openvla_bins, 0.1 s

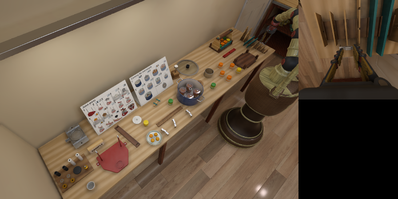R 1348 -688 2159, -1 57 82, -62 -65 45, 35. Base. Camera 1435, 0 -57 -82

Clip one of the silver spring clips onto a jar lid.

128 128 129 128 128 128 67 128 128 128
